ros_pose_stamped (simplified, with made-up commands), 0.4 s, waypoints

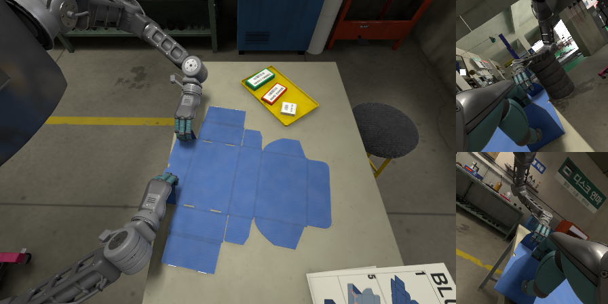R 350 -7 47, -4 45 -89, -7 89 45, 30, tips 16 24 124, 21 69 126, 4 69 125, -12 70 122. L 331 198 47, 4 -44 -89, -9 89 -45, 31, tips 15 -24 124, 21 -69 126, 4 -69 125, -12 -70 122. Base. Camera 603 -172 667, -15 48 -87, 97 26 -2
right_pose: {position: {x: 0.3504, y: -0.0071, z: 0.0473}, orientation: {x: 0.040, y: -0.972, z: -0.232, w: 0.009}}
right_gripper: {position: 0.0303}
right_thumb: {thumb_x: 0.0158, thumb_y: 0.0238, thumb_z: 0.1240}
right_index: {index_x: 0.0210, index_y: 0.0694, index_z: 0.1255}
right_middle: {middle_x: 0.0041, middle_y: 0.0689, middle_z: 0.1254}
right_ring: {ring_x: -0.0124, ring_y: 0.0702, ring_z: 0.1218}
left_pose: {position: {x: 0.3312, y: 0.1985, z: 0.0471}, orientation: {x: -0.049, y: 0.972, z: -0.229, w: 0.011}}
left_gripper: {position: 0.0308}
left_thumb: {thumb_x: 0.0150, thumb_y: -0.0235, thumb_z: 0.1241}
left_index: {index_x: 0.0209, index_y: -0.0693, index_z: 0.1255}
left_middle: {middle_x: 0.0041, middle_y: -0.0694, middle_z: 0.1249}
left_ring: {ring_x: -0.0124, ring_y: -0.0697, ring_z: 0.1217}
base: {forward: 0.0000, left: 0.0000, turn_left: 0.000}

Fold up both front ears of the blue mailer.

right_pose: {position: {x: 0.3507, y: 0.0196, z: 0.0359}, orientation: {x: 0.040, y: -0.972, z: -0.233, w: 0.009}}
right_gripper: {position: 0.0270}
right_thumb: {thumb_x: 0.0150, thumb_y: 0.0277, thumb_z: 0.1239}
right_index: {index_x: 0.0209, index_y: 0.0687, index_z: 0.1257}
left_pose: {position: {x: 0.3393, y: 0.1557, z: 0.0374}, orientation: {x: -0.045, y: 0.972, z: -0.229, w: 0.010}}
left_gripper: {position: 0.0268}
left_thumb: {thumb_x: 0.0148, thumb_y: -0.0280, thumb_z: 0.1241}
left_index: {index_x: 0.0209, index_y: -0.0688, index_z: 0.1257}
left_middle: {middle_x: 0.0041, middle_y: -0.0688, middle_z: 0.1254}
left_ring: {ring_x: -0.0124, ring_y: -0.0701, ring_z: 0.1217}
